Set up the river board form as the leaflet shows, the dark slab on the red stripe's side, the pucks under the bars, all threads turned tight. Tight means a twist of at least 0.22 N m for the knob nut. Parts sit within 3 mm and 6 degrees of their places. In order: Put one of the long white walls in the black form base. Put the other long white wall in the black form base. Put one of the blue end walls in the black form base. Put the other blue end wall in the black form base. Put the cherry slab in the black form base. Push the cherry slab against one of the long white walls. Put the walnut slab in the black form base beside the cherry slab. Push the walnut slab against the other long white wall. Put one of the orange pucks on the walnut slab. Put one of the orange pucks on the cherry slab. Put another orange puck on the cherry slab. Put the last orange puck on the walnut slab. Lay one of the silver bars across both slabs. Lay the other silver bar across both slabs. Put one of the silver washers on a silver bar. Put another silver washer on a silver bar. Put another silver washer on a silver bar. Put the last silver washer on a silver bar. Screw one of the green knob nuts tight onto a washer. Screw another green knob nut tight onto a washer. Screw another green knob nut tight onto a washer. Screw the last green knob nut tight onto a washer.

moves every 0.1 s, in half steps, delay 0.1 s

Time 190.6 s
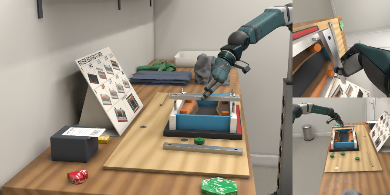C513 R550583602443581511479499402012t514528624i515565625m506545563e649519681

R500506500
R502508501
R502508501t503524492
R500504500
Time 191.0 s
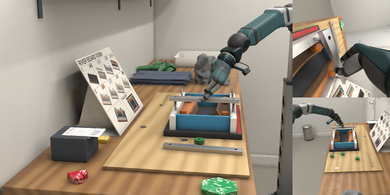C513 R550585602443581511480499402012t514528624i515565625m506545563e649520681

R500502500
hold
R502498501
hold
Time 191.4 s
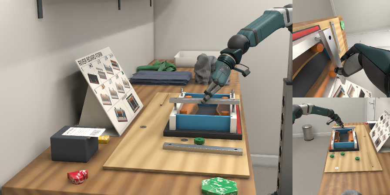C513 R550586602443581511480499402012t515528624i515565625m506545563e648520681

R500504500
R500516500502500501500
R500524500502498501500
R500526500
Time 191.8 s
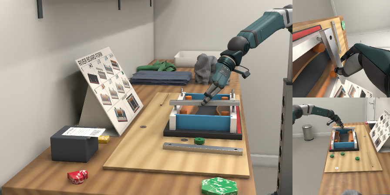C513 R550589602442581511480500402012t515528624i515565625m506545563e648521680

R502522501
R502518501
R502512501
hold
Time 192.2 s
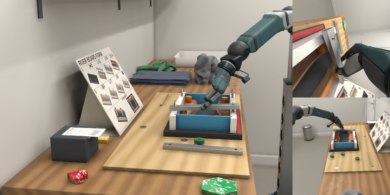C513 R550592602442581511480499402012t514528624i515565625m506545563e648522680

hold
R500500500500500500500
hold
hold
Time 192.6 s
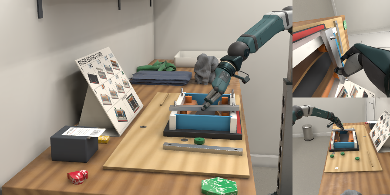C513 R550592602442581511480499402012t515528624i515565625m506545562e648522680

hold
hold
hold
R500498500t501518494i503482494
Rt500506499i501494499
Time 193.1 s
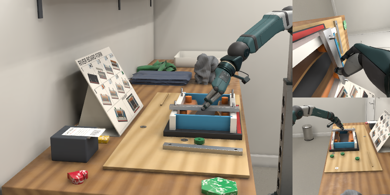C513 R550592602442581511480499402012t515528624i515565625m506545562e648522680

Rt500499500i500501500
Rt500497500i500503500
Rt500496500i500505500
R500500500t500492500i500509500m500499505
Rt500494500i500507500m500499506
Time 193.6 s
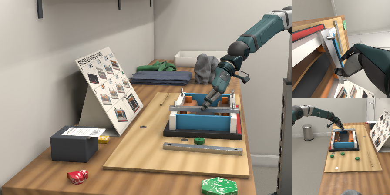C513 R550592602442580511480499402017t515525625i515568626m506545562e648522680

Ri500503500m500500506
Rt500499500m500500506
Rm500500506
R500498500
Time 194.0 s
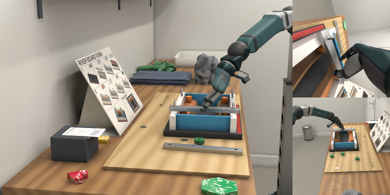C513 R550592602442581511480499402025t514519625i515574626m506544570e648522680

R502486501501500498500
R503468503m500500501
R505440508
R510424519500502500500
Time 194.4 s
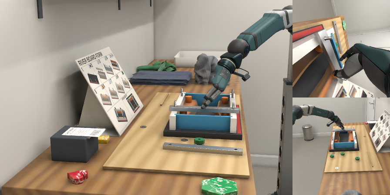C513 R551589602442581511480500402025t515519625i515574626m506544574e648521680

R518432541
R528454562500504500500
R532480568501504498500
R530502563501504498500
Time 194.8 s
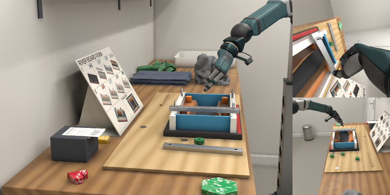C513 R554576610442581512478499402025t515519625i515574626m506544574e654508687

R520522548501504498500
R511530532
R504520517
hold
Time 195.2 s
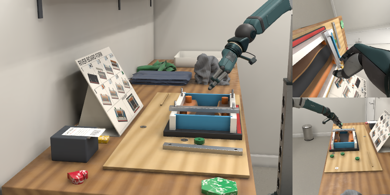C513 R559579620443581514476500403025t515519625i515574626m506544574e658501692

R499502502500500500500
hold
R500500500
hold
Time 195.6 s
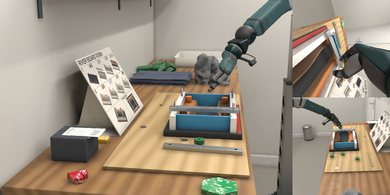C513 R560580621443581514476500403025t515519625i515574626m506544574e658501693

B506500499
B517500498
B529500497
B540500497
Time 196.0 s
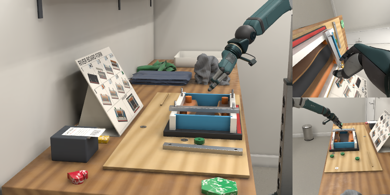C513 R559579619443581514475499403025t515519625i515574626m506544574e657501690

B549500496
B556500494
B561500493
B565500494
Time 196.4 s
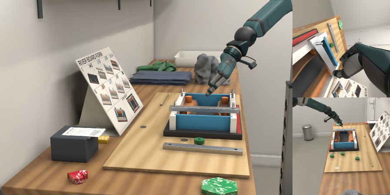C513 R554579600443581515474500403025t515519625i515574626m506544574e653501670

B566499494
B563499493
B559500495
B553500497
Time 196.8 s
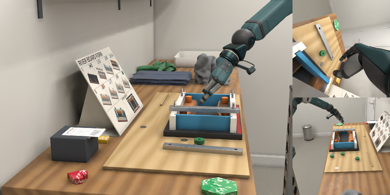C513 R546580576443581516472500404025t515519625i515574626m506544574e646501644

B545500496
B535500496
B524500498
B511500499
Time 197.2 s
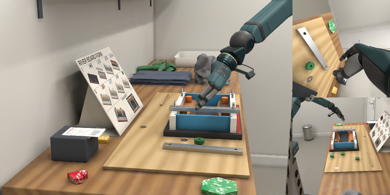C513 R540580558444581517471500404025t515519625i515574626m506544574e642501625

hold
hold
hold
hold
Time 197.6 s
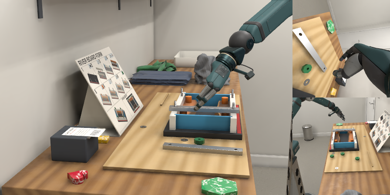C513 R539579556444581517471500404025t515519625i515574626m506544574e641501623

hold
hold
hold
R508512486500498500500i500501500
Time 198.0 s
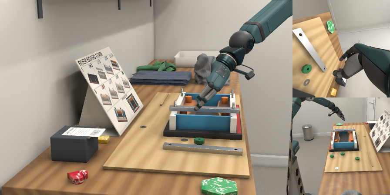C513 R540579556444581517471500404025t515519625i515574626m506544574e641501623

R512528475501496498500
R512552475501496498500
R509568482
R506572490
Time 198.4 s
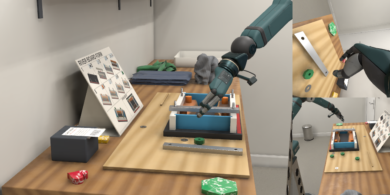C513 R541586552444581516473500404026t515519625i515575626m506544574e640504620

R502566494
R501554496
R503542499
R502526501
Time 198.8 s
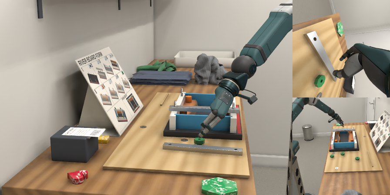C513 R542600550444581515474500404026t515519625i515575626m506544574e636509617

hold
R500500500500500500500
hold
R501502498
R501520498
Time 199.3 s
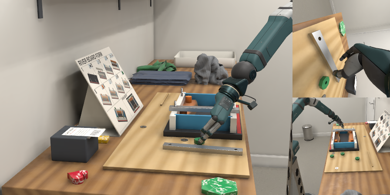C513 R542603550444581515474500404026t515519625i515575626m506544574e635511616

R501536498
R501538498
R500528500
R500516500
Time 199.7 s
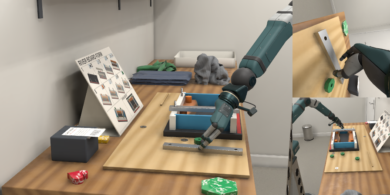C513 R542609550444582515474500404026t515519625i515575626m506544574e634513615

R500506500
hold
hold
Rt500506500i500493500
hold
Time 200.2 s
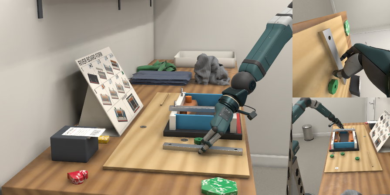C513 R542611550444581515474500404026t515519625i515575626m506544574e633515614

Rt500506500i500493500
Rt500505500i500493500
Rt500505500i500493500
Rt501500500i501492500
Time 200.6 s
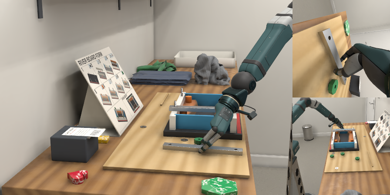C513 R542611550444581515474500404016t515525625i515568626m506544574e633515614

Rt501505499i501493498
Rt501514496i502485495m500500498
Rt502523493i504478492m500500497
Rt502525492i504476491
R500496500t502521493i503479492m500500497
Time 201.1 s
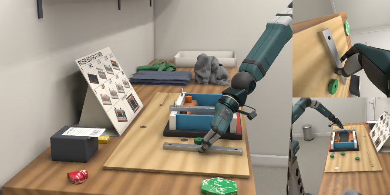C513 R542611550444581515474500404012t515527624i515564626m506544573e633515614

R500478500t502523493i504477492m500500497
R500454500t502516496i503484495m500500497
R500430500t501518495i503482494m500500497
R499414497t502520494i502480493m500500497
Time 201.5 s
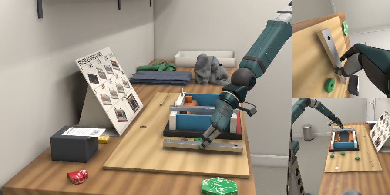C513 R542607550444581515474500404012t515527624i517564626m507544569e634512615

R494412487t502523492i503478491m500500497
R488420476500498500500t502524492i503477491m500500497
R479436460m500500497
R472450449500496500500
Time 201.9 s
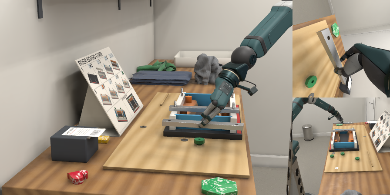C513 R541589547444581515474500403012t515527624i516564626m507544565e638507617

R470466444
R472476444499496502500m500501499
R476484450
R480486458499498502500
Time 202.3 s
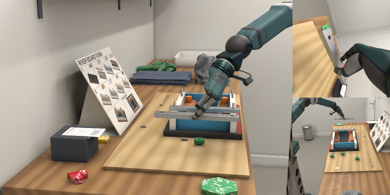C513 R535581536444582513477500403012t516527624i515564625m507544563e634515612

R488492476
R497496492500500500500
hold
hold
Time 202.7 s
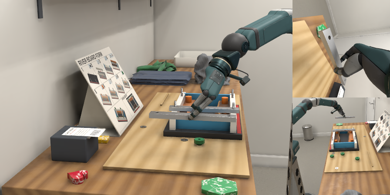C513 R532580530444582513478500402012t516527624i515564625m507545563e632522609

hold
B496500500
B489500501
B480500501
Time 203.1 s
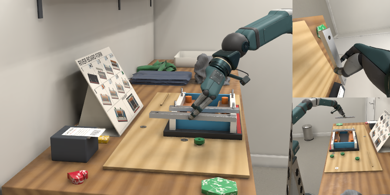C513 R532580530444582513478500402012t516527624i515564625m507545563e632522609

B472500502
B464500502
B457500503
B450500503
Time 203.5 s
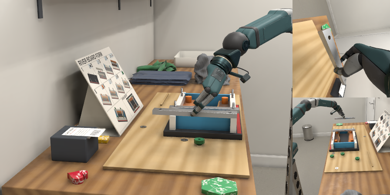C513 R535580541444582513478500402012t516527624i515564625m507545563e635522620

B445500504
B440500504
B436500504
B432500504
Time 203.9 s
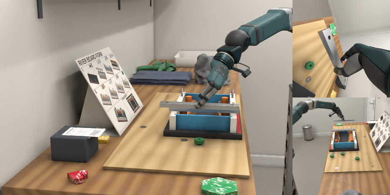C513 R541580562444582512479500402012t516527624i515564625m507545563e640522642

B430500505
B429499505
Rt500524492i504477491 B429499505
B429500503
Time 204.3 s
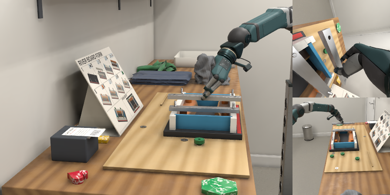C513 R549580590443582511481500402012t516527624i515564625m507545563e647522671

B431500502
B434500503
B437500504
B442500504
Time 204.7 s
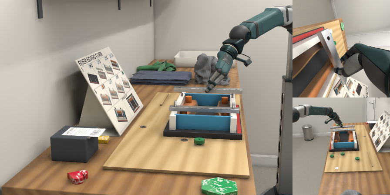C513 R556579618443582510482500402012t514527624i515564625m507545563e653522700

B447500504
B453500503
B460500502
B468500502
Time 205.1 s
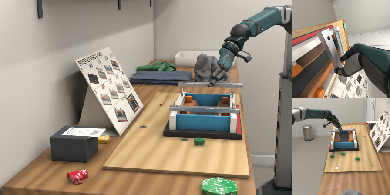C513 R562579639443582510483500402012t514527624i515564625m507545563e658522722

B475500502
B483500501
B491500500
hold
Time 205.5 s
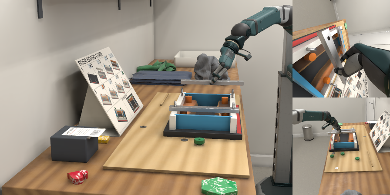C513 R565579650443582510483500401012t514527624i515564625m507545563e661522733

hold
hold
hold
R494496510
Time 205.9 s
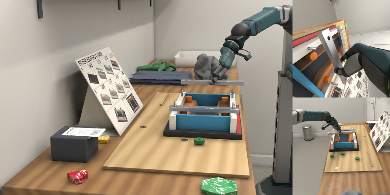C513 R565580650443582510483500401012t514527624i515564625m507545563e661522734

R486498520499502502500
R484502524499504502500t502524492
R487508523
R492514514
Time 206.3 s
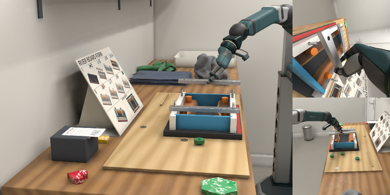C513 R562580654443581510482500402012t514527624i515564625m507545563e660521735

R495518509500502500500
R499512504500500500500
hold
hold
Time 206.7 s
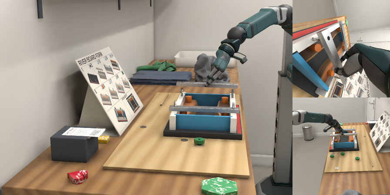C513 R561583656443581511481500402012t514527624i515564625m507545563e659521736

hold
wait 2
R500498500
hold
hold
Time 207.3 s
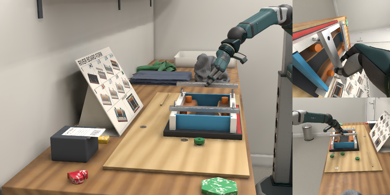C513 R561583656442581511481500402012t514527624i515564625m507545563e659521736

hold
R500498500498502499500
R500500500496504499500
R499504502
R501506503
